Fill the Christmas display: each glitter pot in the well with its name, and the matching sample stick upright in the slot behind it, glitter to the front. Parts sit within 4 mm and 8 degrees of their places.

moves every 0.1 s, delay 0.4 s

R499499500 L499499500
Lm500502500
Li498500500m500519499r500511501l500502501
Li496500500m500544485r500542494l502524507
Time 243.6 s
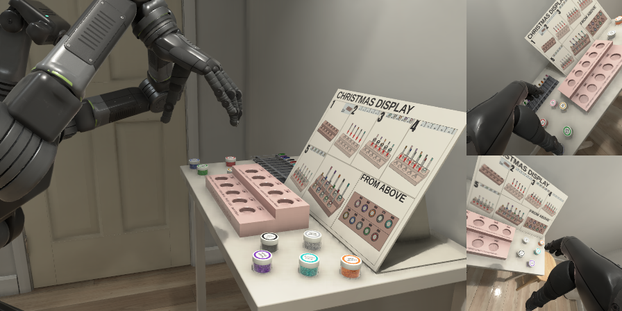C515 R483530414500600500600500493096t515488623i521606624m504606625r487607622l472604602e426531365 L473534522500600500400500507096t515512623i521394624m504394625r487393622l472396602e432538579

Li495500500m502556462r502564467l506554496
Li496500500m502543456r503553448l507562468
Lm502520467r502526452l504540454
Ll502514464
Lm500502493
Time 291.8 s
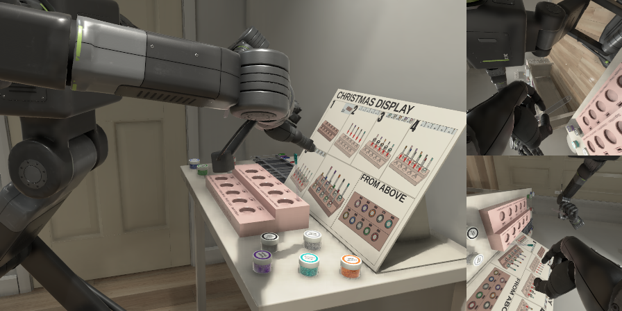C515 R522536414567558547454483587017t515524624i515568626m506543574r490540566l478539560e434496343 L494534489520568430596500528000t518465606i518443608m507456564r490458557l478459552e467526583

R475478549510498515500t500503500i500497500m500501500l500500499e514492507
R475479548510498515500t501506499i501495499m500500498r500500498l500500498
R475481548510499515500t500500501i500501500m500500501r500500501l500500501
R476483549509499515500t500499501m500500501
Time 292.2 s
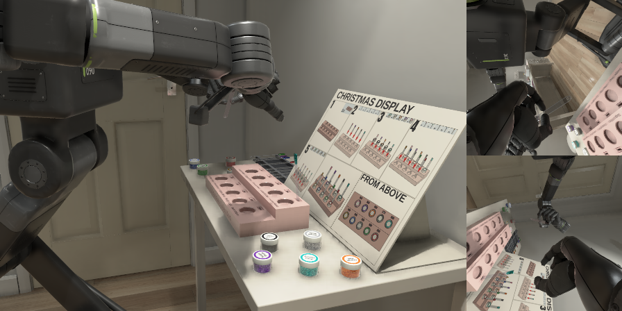C515 R513528431555564554458465584013t515526624i515565625m506543574r490540566l478539560e436494344 L494534489520568430596500528000t518465606i518443608m507456564r490458557l478459552e467526583

R480488547509499514500i499506501
R484494545508499513500t500499500
R490502538507499511500
R496506529505499508500
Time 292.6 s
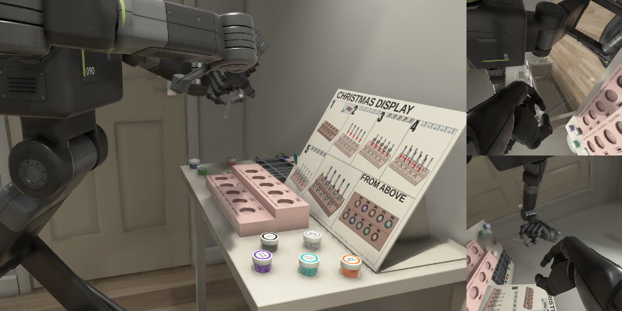C515 R503520452539567564467446577007t516531623i516561624m506543572r490540564l479539558e442491347 L494534489520568430596500528000t518465606i518443608m507456564r490458557l478459552e467526583

R500509520503500504500
R502509515
R502509511501500500500
R502508509
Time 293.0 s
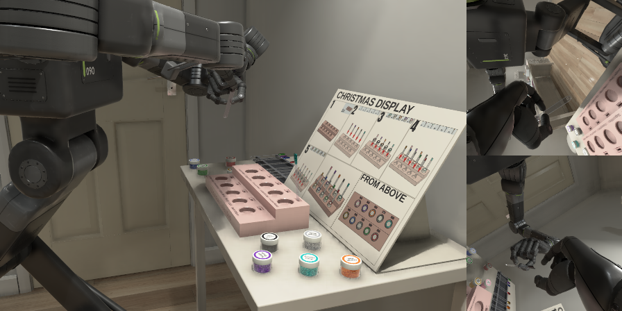C515 R495518472524565572478431570013t515527624i515566625m506544574r490540566l479539560e454495355 L494534489520568430596500528000t518465606i518443608m507456564r490458557l478459552e467526583

R501505507
R500503504
R500501502
hold
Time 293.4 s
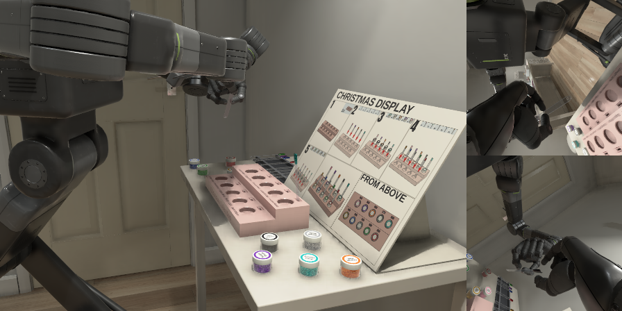C515 R496521478522565573480430568013t515527624i515566625m506544574r490540566l479539560e457498358 L494534489520568430596500528000t518465606i518443608m507456564r490458557l478459552e467526583

hold
Rt500503500i500499500
Rt500505500i500496500
Rt500505500
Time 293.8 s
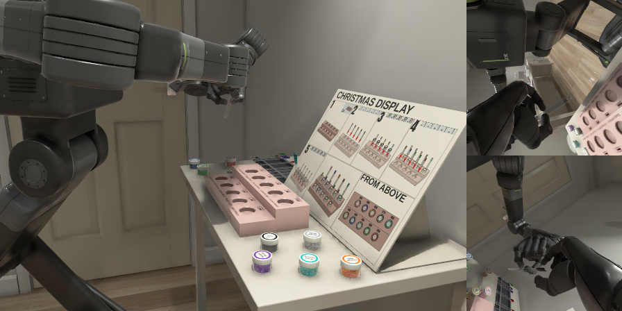C515 R497523480522564573480429568013t515527624i515566625m506544574r490540566l479539560e459500360 L494534489520568430596500528000t518465606i518443608m507456564r490458557l478459552e467526583

Rt500505500i500496500
Rt500504500i500496500
Rt500504500i501496500
Rt500504500i501496500
Rt500504500i501496500
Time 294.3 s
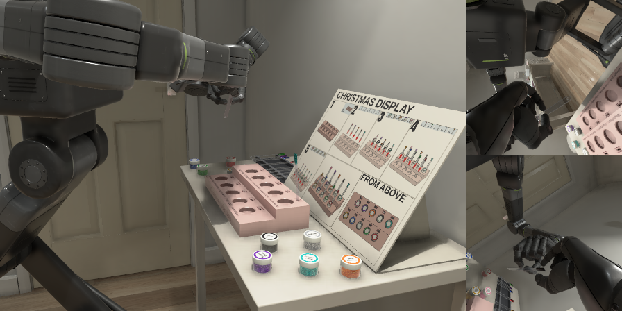C515 R497523480522564573480429568006t515532624i515563625m506544574r490540566l479539560e459500360 L494535489520568430596500528000t518465606i518443608m507456564r490458557l478459552e467526583

Rt500504500i500496500
Rt500504500i500496500
Rt500505500i500496500
Rt500502499i500499499
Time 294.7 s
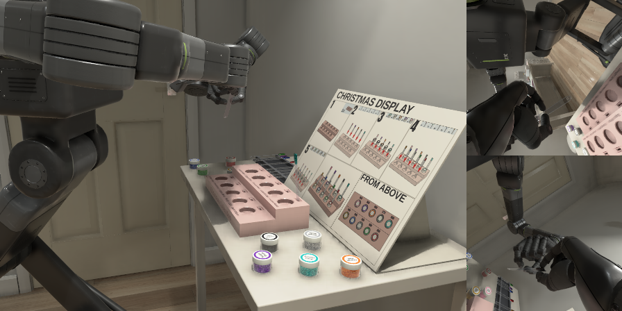C515 R497523480522564573480429568000t515537624i516558625m506544574r490540566l479539560e459500360 L494535489520568430596500528000t518465606i518443608m507456564r490458557l478459552e467526583

Rt500506498i501494498m500500499r500500499l500500499
Rt501509496i502490496m500500497r500500497l501500497
Rt501511496i502489496
Rt501511496i502489496m500500497r500500497
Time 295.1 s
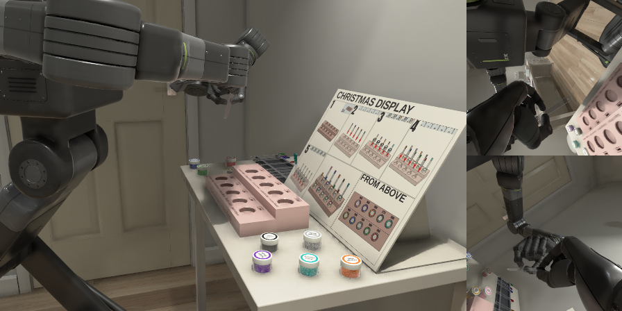C515 R497523480522564573480429568000t515540625i516556626m506544574r490540566l479539560e459500360 L494535489520568430596500528000t518465606i518443608m507456564r490458557l478459552e467526583

Rm500500497r500500497l501500497
Rm500500497
Rm500500497r500500497
Rm500500497r500500497l500500498
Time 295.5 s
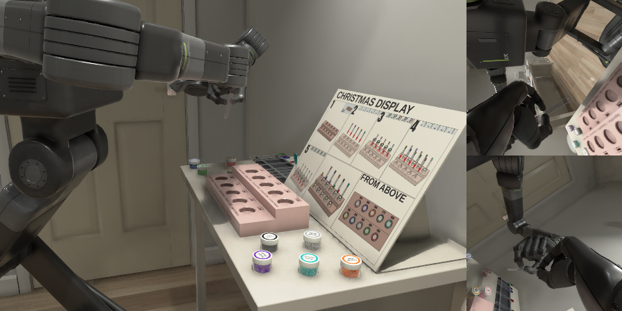C515 R497523480522564573480429568000t515541624i517555625m506544571r490540563l479539557e459500360 L494534489520568430596500528000t518465606i518443608m507456564r490458557l478459552e467526583

hold
Rm500500497r500501497l500500498
hold
R498499499m500500497l500501498
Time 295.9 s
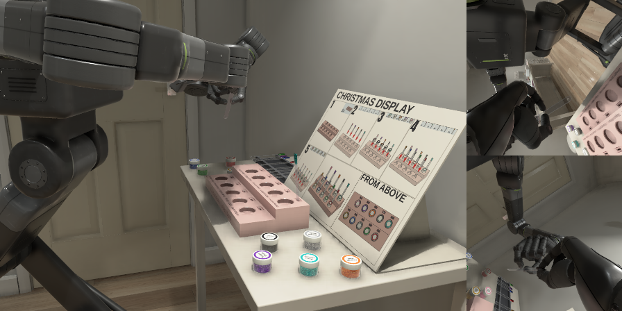C515 R497523480522564573480429568000t515541624i517555625m506544568r490540560l479539555e459500360 L494534489520568430596500528000t518465606i518443608m507456564r490458557l478459552e467526583

R498499498
Rm500501498r499501499
hold
Rr500501499l500501499
hold
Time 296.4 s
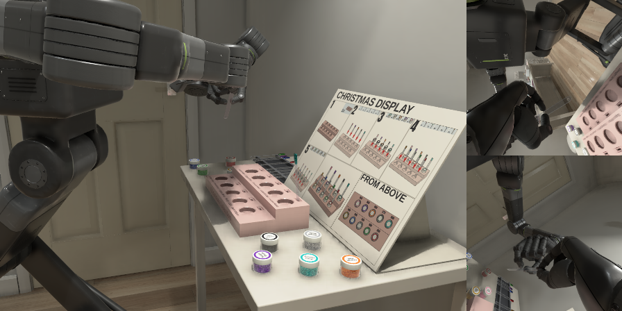C515 R497523480522564573480429568000t515541624i517555625m506544565r490541557l479540552e459500360 L494535489520568430596500528000t518465606i518443608m507456564r490458557l478459552e467526583

hold
Rr500502499l500501500 Lt500498499i500502499
Lt499500500i500501500
Lt500501500i500499500
Lt500502500i500498500
Lt501503500i500497500
Lt500508500i499491500m500501504r500501504l500500502
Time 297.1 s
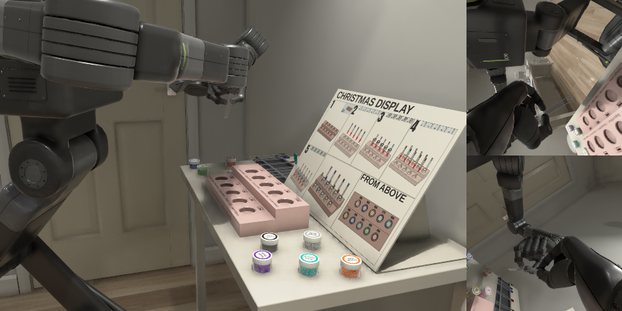C515 R497523480522564573480429568000t515541624i517555625m506545563r490543556l478542551e458500360 L494534489520568430596500528000t517465606i518443608m507456564r490458557l478459552e467526583

Lt500506500m500500506l500501503
Lm500500506
Lm499500506r500500502l501503504
Lr500500502
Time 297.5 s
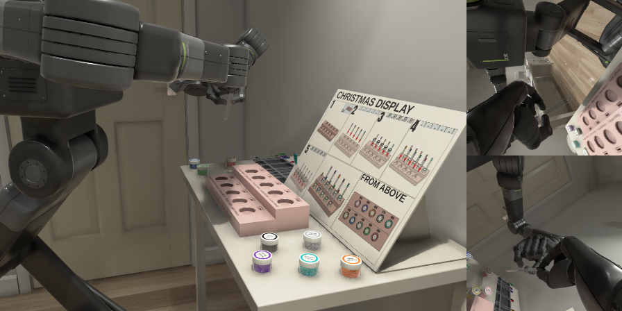C515 R497523479522564573480429568000t515541624i517555625m506545563r490544555l478542551e458500360 L494535489520568430596500528004t517467606i518441608m507456564r490458557l478459552e467526583

Lm500500503r500500502l501501503
Lr500500502
Lm500500501r500500502l500500502
Lr500500502
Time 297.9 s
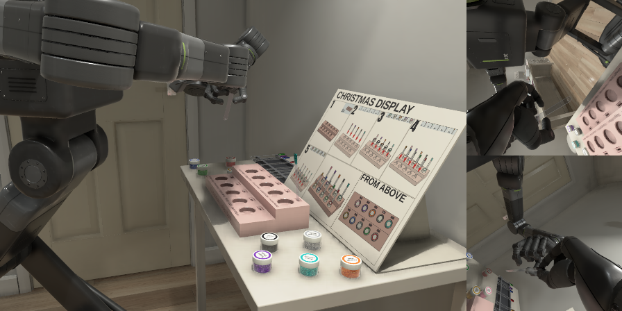C515 R497523479522564573480429568000t515541624i517555625m506545563r490544555l478542551e458500360 L494535489520568430596500528012t517472606i517434608m506456572r490459562l479461556e467526583

Ll500500501
Lr500501501l500499501
Lr500501501
L499499499
hold
Rt502511496 L499498499
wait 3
L498498501
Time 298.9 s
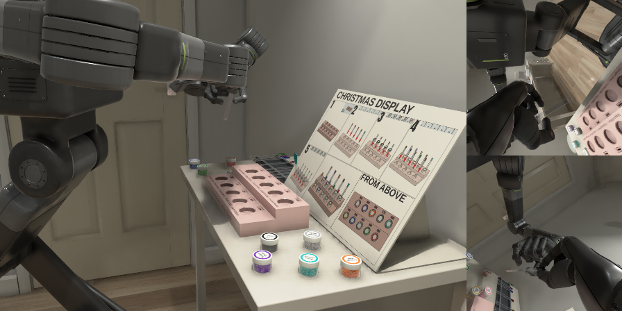C515 R497523479522564573480429568000t515541624i517555625m506545563r490544555l478542551e458500360 L494535489520568430596500528012t517472606i517434608m506457574r490460566l478461560e467526583

L497495504
L496492508
L496489511
L496487513500499500500
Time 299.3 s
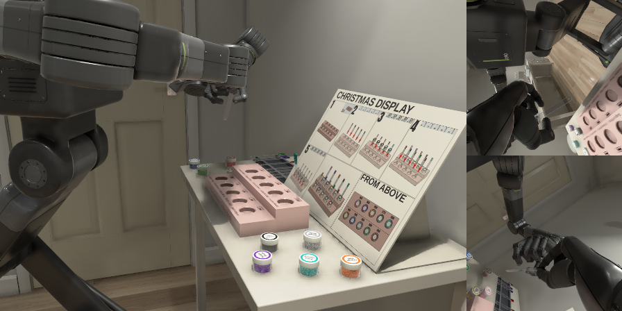C515 R497523479522564573480429568000t516541624i517555625m506545563r490544555l478542551e458500360 L494534489520568430596500528012t517472606i517434608m506457574r490460566l478461560e467526583

L495485514501496502500e492487513
L494487517503492504500
L494488519505489507500
L495493522506486509500
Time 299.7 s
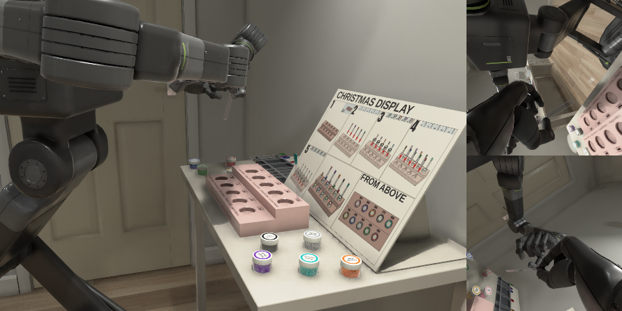C515 R497523480522564573480429568000t516541624i517555625m506545563r490544555l478542551e458500360 L493530493521568430596500529012t517472606i517434608m506457574r490460566l478461560e465524586

L497497523506484509500
L498502524507483509500
L498505523507484509500
L499508522507484509500
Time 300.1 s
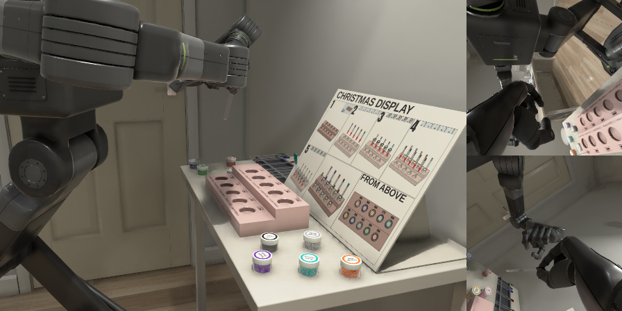C515 R497523480522564573480429568000t516541624i517555625m506545563r490544555l478542551e458500360 L491526501524574438590506543012t517472606i517434608m506457574r490460566l478461560e459517594

L500509522506483509500
L500509522507483510500
L500510522507484510500
L501511521507484509500
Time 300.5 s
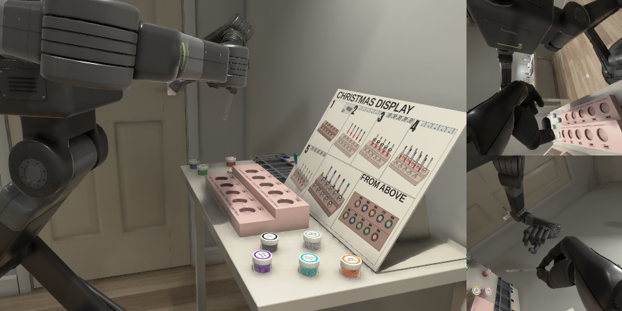C515 R497523480522564573480429568000t516541624i517555625m506545563r490544555l478542551e458500360 L491529512527583452576512564012t517472606i517434608m506457574r490460566l478461560e449511601

L501511521507484509500
L500512520507484509500
L501512520507483509500
L501513520507483509500
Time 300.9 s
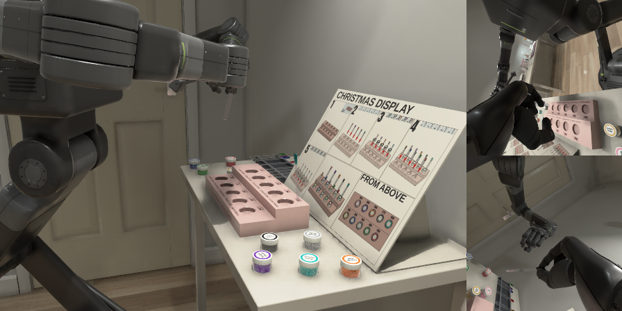C515 R497523480522564573480429568000t516541624i517555625m506545563r490544555l478542551e458500360 L492533522525591466556515581012t517472606i517434608m506457574r490460566l478461560e440503606

L501513520507483509500
L501515519507484509500
L501517517507484509500
L501519513507484509500
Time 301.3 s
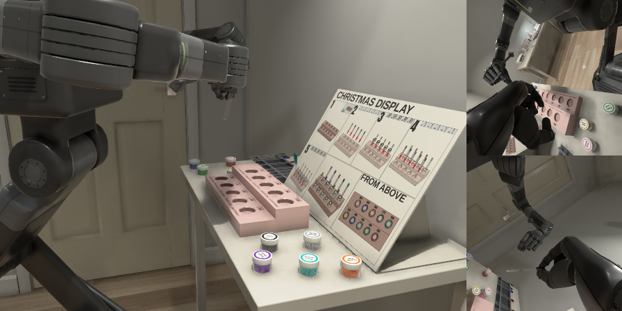C515 R497523480522564573480429568000t516541624i517555625m506545563r490544555l478542551e458500360 L492538530520596479537513592012t517472606i517434608m506457574r490460566l478461560e435498608

L501520509506484509500
L501517505505487507500
L501513503504490505500
L500507500
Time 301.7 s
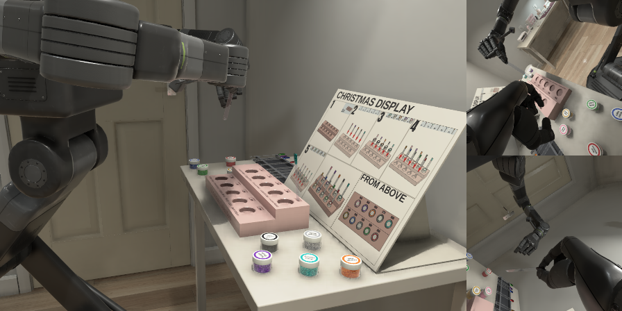C515 R497523480522564573480430568000t516541624i517555625m506545563r490544555l478542551e458500360 L492546539510599492513507599012t517472606i517434608m506457574r490460566l478461560e431493609

L499502499501498501500
L499499499
hold
hold
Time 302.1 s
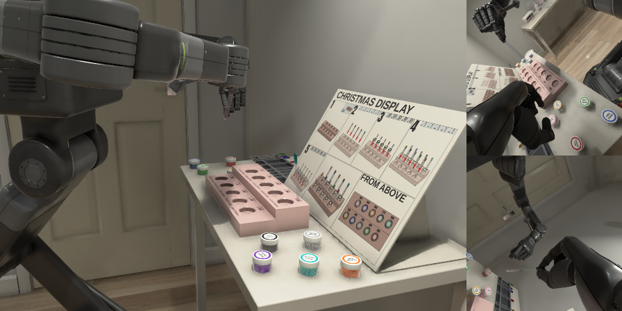C515 R497523480522564573480430568000t516541624i517555625m506545563r490544555l478542551e458500360 L492553541501600500495500600012t517472606i517434608m506457574r490460566l478461560e432493609

hold
hold
L500499498
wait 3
R500496499499503500500
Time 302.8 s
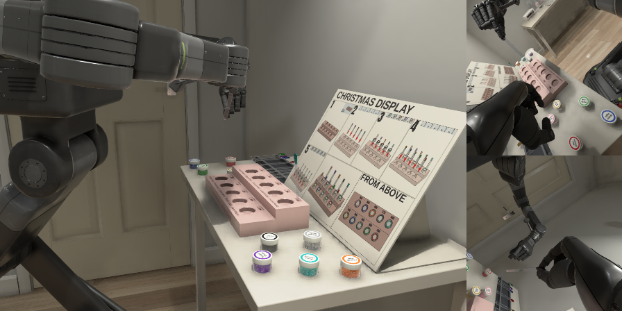C515 R497523480522564573480430568000t516541624i517555625m506545563r490544555l478542551e458500360 L492553541500600500494500600012t517472606i517434608m506457574r490460566l478461560e432494609

R500493499498506501500
R502489497495510503500
R505488495494513504500
R509490493493516504500
R512496491492518504500
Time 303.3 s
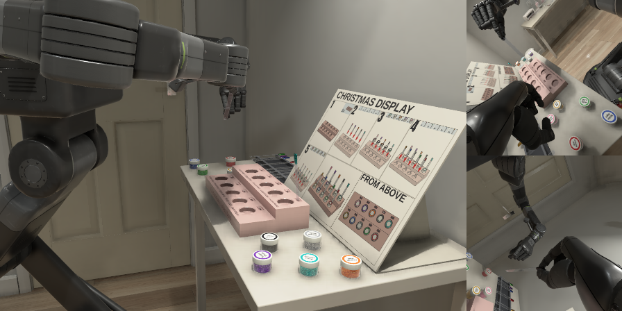C515 R497523480523565573481430569000t516541624i517555625m506545563r490544555l478542551e458499360 L492553541500600500494500600012t517472606i517434608m506457574r490460566l478461560e432494609

R514501491492518504500t503510497 L500499499
R515505491492518504500
R515508491492518504500
R514508490491518504500
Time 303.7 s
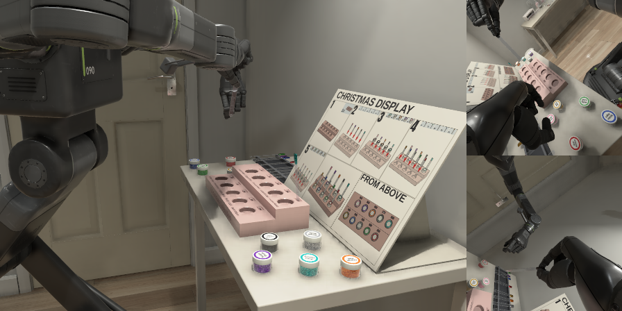C515 R499519478532571562497435576000t516541624i517555625m506545563r490544555l478542551e458487359 L492553541500600500494500600012t517472606i517434608m506457574r490460566l478461560e432494609

R514508490491518504500
R515508491492518504500
R514510492492517504500
R514510492492517504500
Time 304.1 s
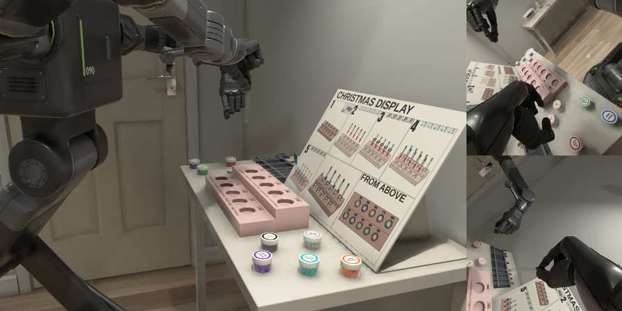C515 R506521474541580544521444580000t516541624i517555625m506545563r490544555l478542551e458473362 L492553541500600500494500600012t517472606i517434608m506457574r490460566l478461560e432494609

R514510492492518504500e508475531
R514510492492518504500
R514510492492518504500
R514510492492518504500
